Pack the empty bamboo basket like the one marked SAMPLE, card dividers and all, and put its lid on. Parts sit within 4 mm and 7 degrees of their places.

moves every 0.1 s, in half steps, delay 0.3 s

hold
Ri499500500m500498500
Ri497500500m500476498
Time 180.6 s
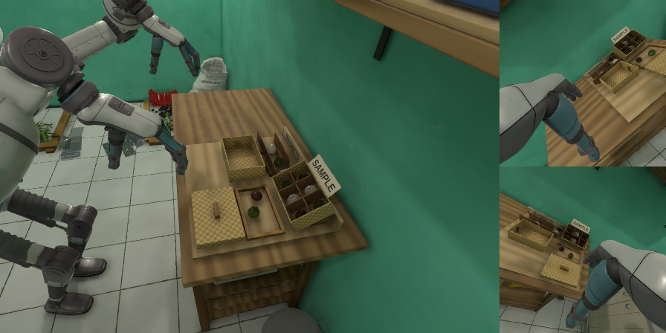C542 R455600357500600500600500506119t521486652i530630654m506630655e387592257 L444596473500600499400500494119t522514652i530370654m506370654e366590565

Ri494500500m501446482
Ri493500499m502433454
Rm502451448
Rm502479463
hold
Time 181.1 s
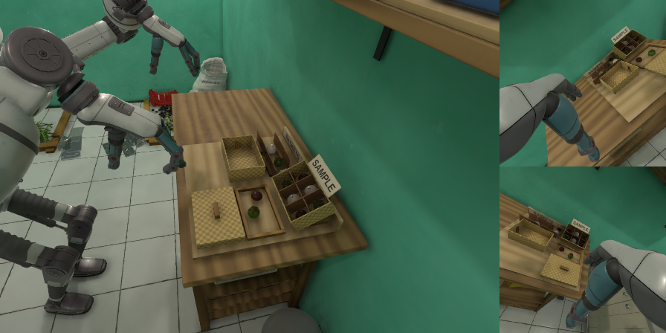C542 R455600357500600500600500506095t521486652i524628654m507576635e387592257 L444596473500600499400500494119t522514652i530370654m506370654e366590565

Rm501498492
Ri499499500m500500494
R504504501t500503501i499496500
R511508505500502500500t500507501i500493500
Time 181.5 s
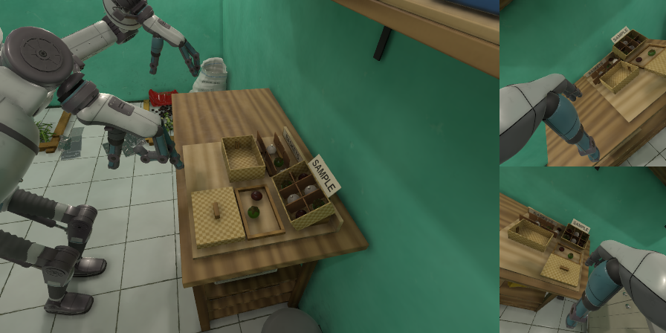C542 R455600357500600500600500506083t521486652i522625654m509554597e387592257 L444596473500600499400500494119t522514652i530370654m506370654e366590565

R524516511502506501500t500510501i500493499
R539526517504510501500t500511501i500493499
R552536521504512499500t500510500i500493499
R560542525504514499500t500510500i500492500
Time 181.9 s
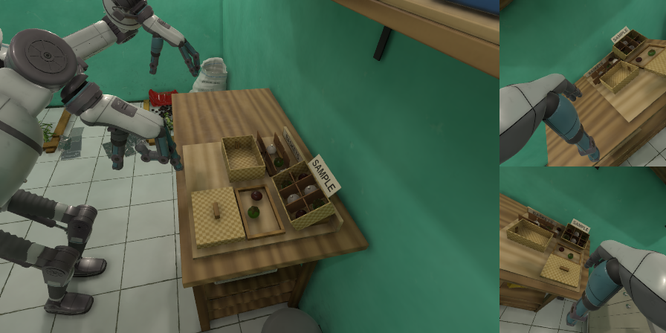C542 R458601358500600501600500504072t522493653i522616655m508555593e388593258 L444596473500600499400500494119t522514652i530370654m506370654e366590565

R563544526504514499500t500511500i500490500
R565546526504514499500t500511500i500489500
R565546526505516497500t500511500i500489500e534516528
R563546528505516497500t500510500i500489500e533512530
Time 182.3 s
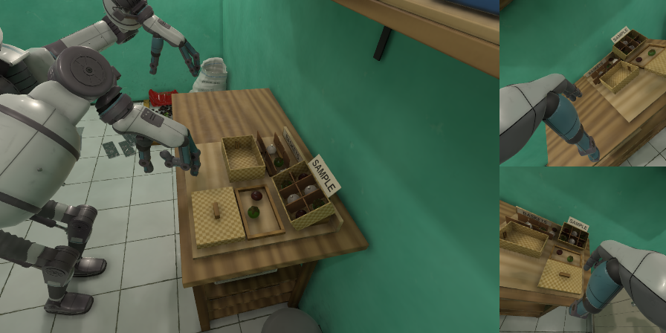C542 R470610363500600504600501494054t522506653i522606655m508555593e396596264 L444596473500600499400500494119t522514652i530370654m506370654e366590565

R563544528505514497500t500510500i500495500
R565544526505514497500t500509500i500495500
R565546526505516497500t500501500i500496500m500500499
R565546528505516497500i500498500m500499500
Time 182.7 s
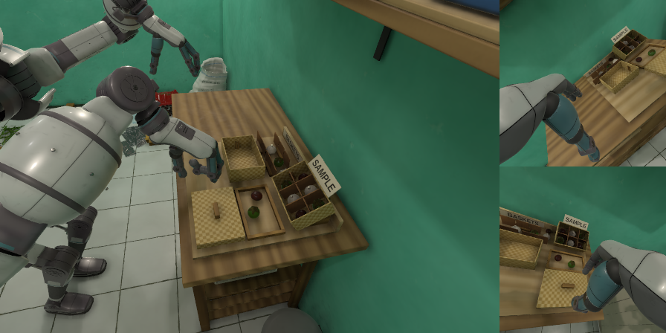C542 R484620369501600508599501483035t522519653i522593655m508555593e404599271 L444596473500600499400500494119t522514652i530370654m506370654e366590565

R565544528505516497500t500501500
R563546526505516495500t500501500i500499500
R563544526505514495500t500505499i501495499m500500498
R563544528505514497500t500502500i500499500m500501500
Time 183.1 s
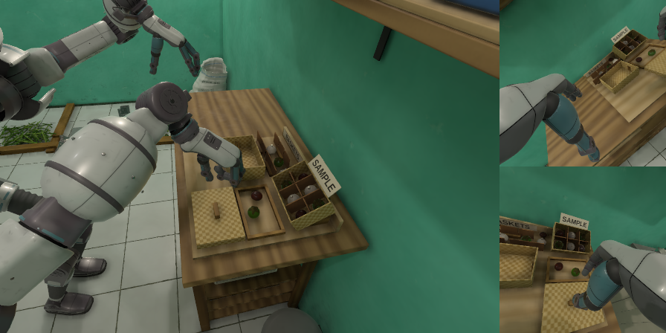C542 R498630375502599511596501472031t521521653i522591655m508554593e412603280 L444596473500600499400500494119t522514652i530370654m506370654e366590565

R561542525505514497500t500502500i500501500
R554538523504514495500
R541530518503510497500
R526518511503506497500
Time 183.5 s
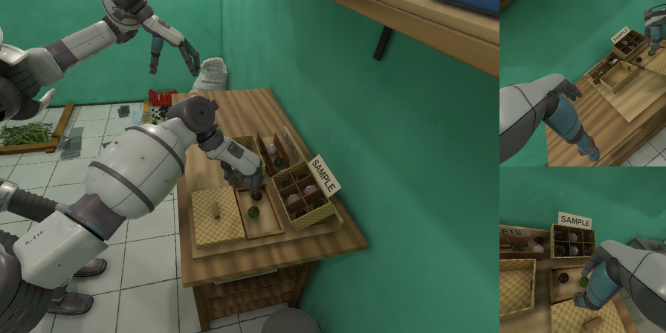C542 R511639381505599514593501462027t522524653i522590655m508554592e418608289 L444596473500600499400500494119t522514652i530370654m506370654e366590565

R513506504
R504502501
hold
hold
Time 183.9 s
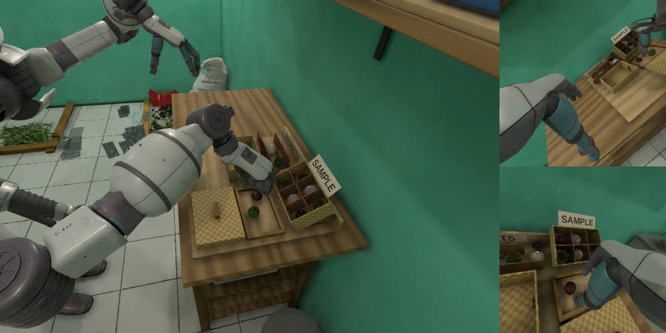C542 R518644384507598516590500457027t522525653i522591655m508555593e421610294 L444596473500600499400500495119t522514652i530370654m506370654e366590565

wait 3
R502506507t500502500i500498500
R505516512t500503500
R506532516t500505499i500495499m500500496
R508542515t500501500i500499500m500499500
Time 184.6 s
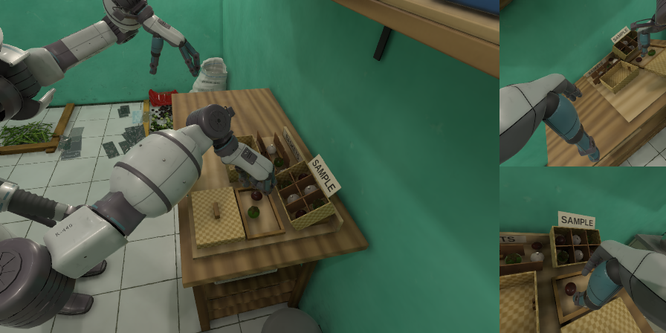C542 R518644384508598516590500457027t522525653i522590655m508555593e421611294 L444596473500600499400500494119t522514652i530370654m506370654e366590565

R506542510m500500501
R503536503500502500500
R499524502
R499514502
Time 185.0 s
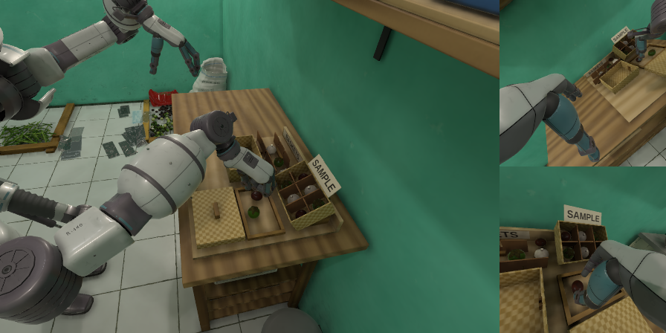C542 R519652387507598516590500457023t522528653i522588654m509554592e422614296 L444597473500600499400500494119t522514652i530370654m506370654e366590565

R500504500
hold
hold
hold
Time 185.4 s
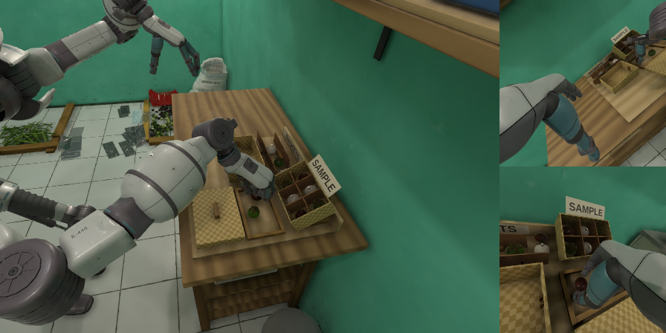C542 R519655387507598516590500457024t522527653i522589655m509555593e422616297 L444596473500600499400500494119t522514652i530370654m506370654e366590565

Rt500504500i500497500
Rt500507500i501494500
Rt500510500i501490500
Rt500507500
Rt500502499i500498499m500500499
Rt500503498i500497498m500499496
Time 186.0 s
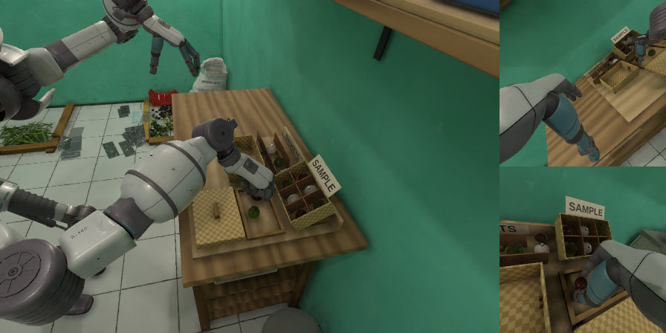C542 R519655387508598516590500457017t522532654i523584655m509555593e422616297 L444596473500600499400500494119t522514652i530370654m506370654e366590565

R500498500t500507498i500494498
R500490500i501493499m500500496
R498476506m500500496
R496460515
R491448531m500500496
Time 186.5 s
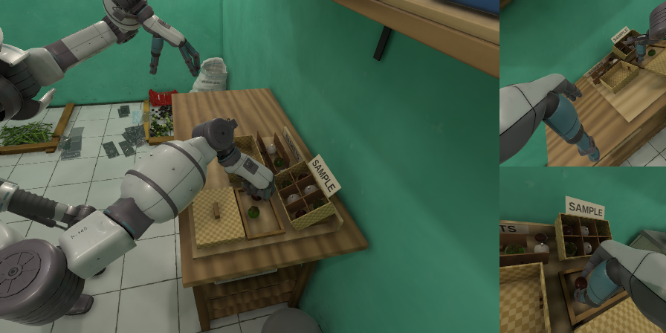C542 R519655387507598516590500457016t521533653i523584654m509554589e422615296 L444596473500600499400500494119t522514652i530370654m506370654e366590565

R487440548498502499500
R482438564498504499500
R480444578499504502500
R478452585499504502500
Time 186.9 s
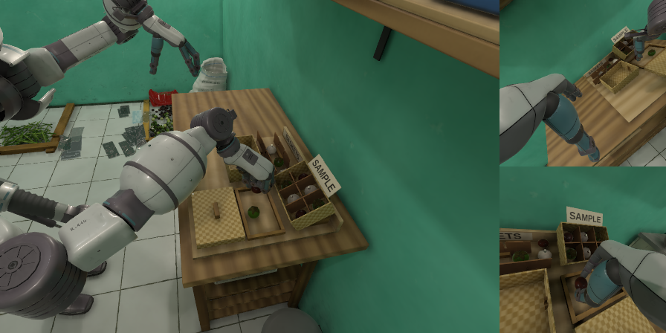C542 R518646392508598516590500457015t521533653i523583655m509554585e425610301 L444596473500600499400500494119t522514652i530370654m506370654e366590565

R477462589500504500500
R477470591500504500500
R474478592500504500500
R476490593500504500500
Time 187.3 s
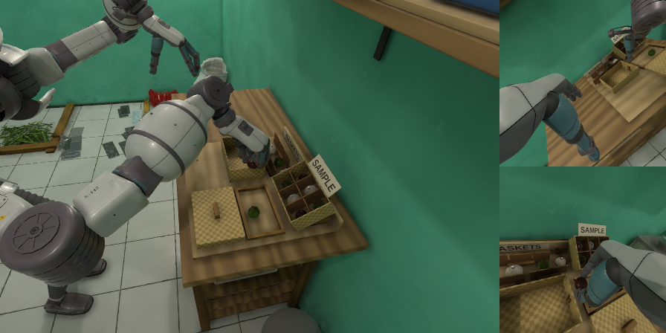C542 R513634409508599515589500454015t521533653i523583655m509554584e431604315 L444596473500600499400500494119t522514652i530370654m506370654e366590565

R478506587500504500500
R482520572500504500500
R487524553
R491524531t502507499
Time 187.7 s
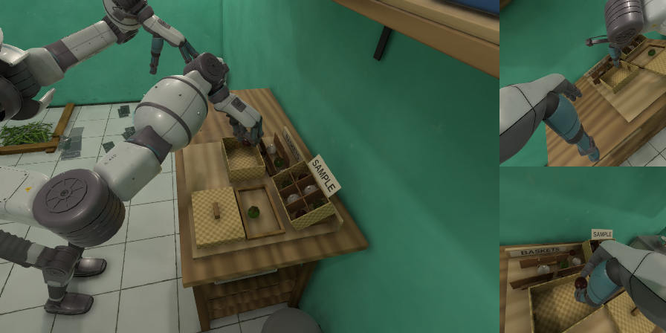C542 R508631429508598515587500451015t521533653i523583655m509554584e435602331 L444596473500600499400500494119t522514652i530370654m506370654e366590565

R495520511500500500500
R499514502
R500508500
R500504500
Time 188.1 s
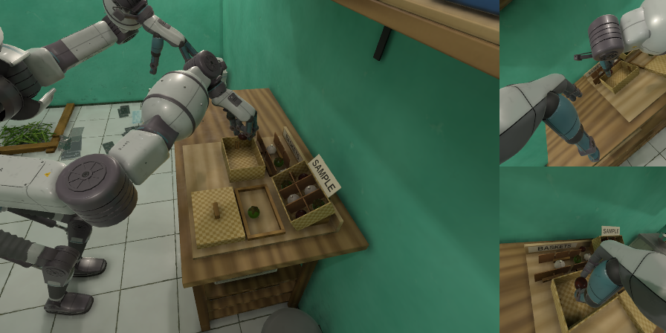C542 R506636439509599515586500450015t522533653i523583655m509554584e436603337 L444596473500600499400500494119t522514652i530370654m506370654e366590565

hold
hold
hold
hold
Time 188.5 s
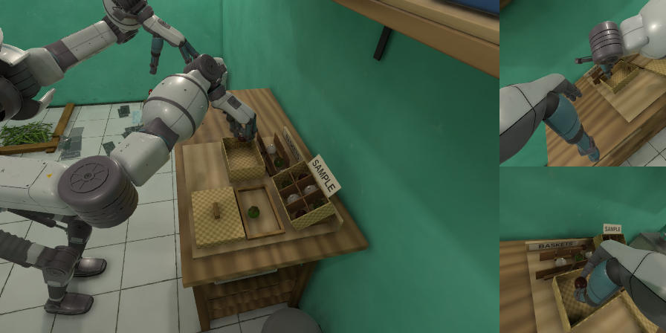C542 R506637439509599515586500450015t522533653i523583655m509554584e436604337 L444596473500600499400500494119t522514652i530370654m506370654e366590565

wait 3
R500508500500502500500
R500518500
R500534500500502500500
R501546498500502500500
R501552498500502500500
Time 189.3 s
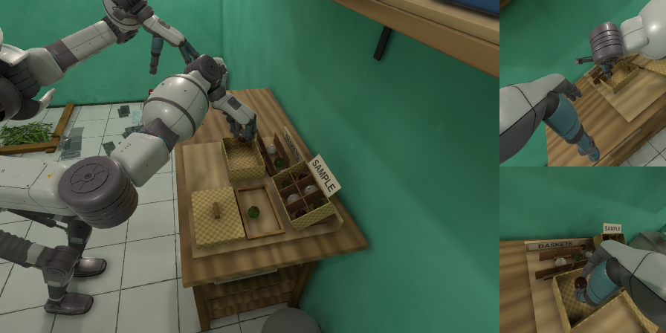C542 R505639439509599515586500449015t522533653i523583655m509554584e436605337 L444596473500600499400500494119t522514652i530370654m506370654e366590565

R500546500
R500536500
R500528500
R500518500
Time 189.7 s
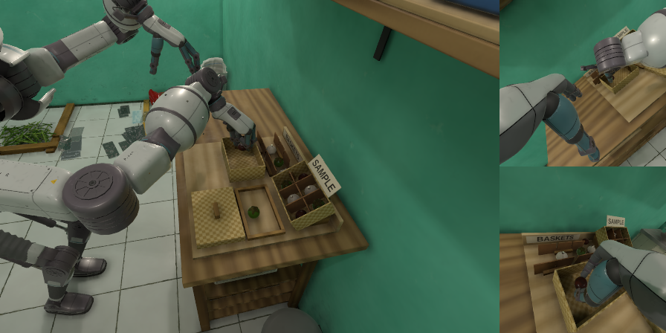C542 R506649438509599515585500448015t522533653i523583655m509554584e436610337 L444596473500600499400500494119t522514652i530370654m506370654e366590565

R500508500
hold
hold
Rt500503500i500497500
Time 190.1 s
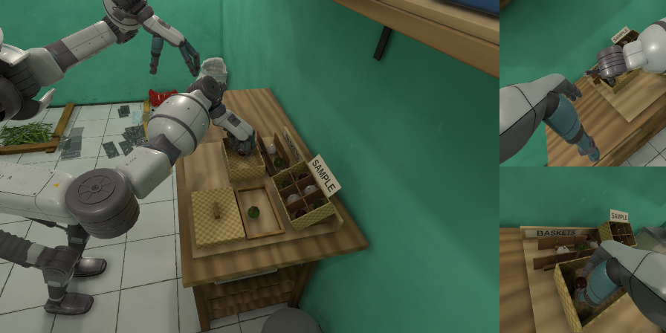C542 R506653438509599515585500448015t522533653i523583655m509554584e436612336 L444596473500600499400500494119t522514652i530370654m506370654e366590565

Rt501500500i500499500
Rt500499500i500501500
hold
Rt500499500i500501500
Rt500499500i500501500
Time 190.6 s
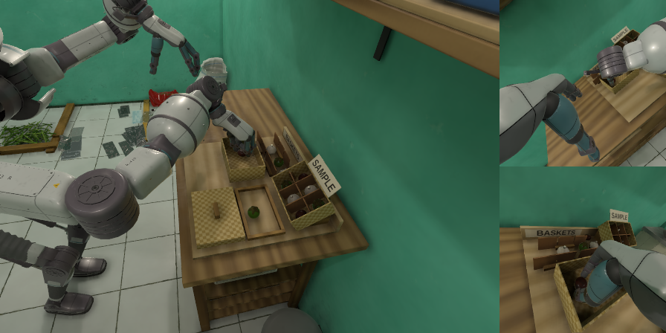C542 R506653438509598515585500448017t522532654i523584655m509554584e436612336 L444596473500600499400500494119t522514652i530370654m506370654e366590565

Rt499495500i499505500m500500504
Ri499504500m500500507
Rm500500507
Rm500500503
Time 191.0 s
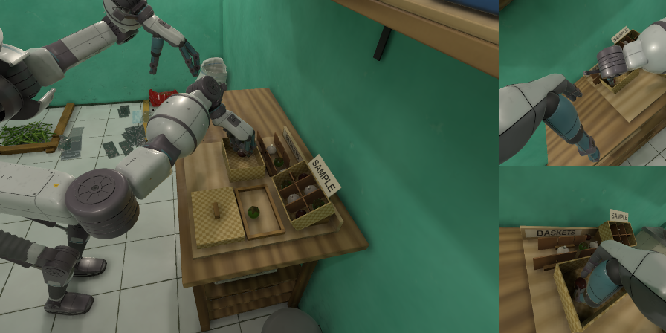C542 R506653438509598515585500448020t522530654i523586655m509554584e436612336 L444596473500600499400500494119t522514652i530370654m506370654e366590565

Rm500500503
hold
R499502498499500502500
R494502490498500506500
R492500483495500509500
